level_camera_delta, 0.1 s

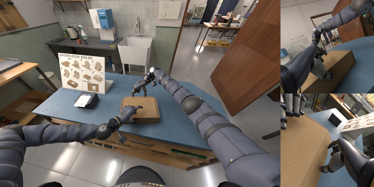R -8 526 490, 0 100 -8, -100 0 -3, 51, tips 14 2 124, 15 91 125, 6 44 74, -10 40 66, -21 39 60. L -9 501 310, 57 73 39, -36 64 -68, 50, tips 15 -2 124, 15 -90 126, 6 -44 74, -10 -41 66, -21 -40 59. Base. Head 0 46. Camera 589, 0 72 70, 100 0 0

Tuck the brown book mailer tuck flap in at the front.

R500505499499500500498t501502500i500499500r500500500l501500500 L500500500500500500500t500499501i500501500m500500500r500500500l500500499
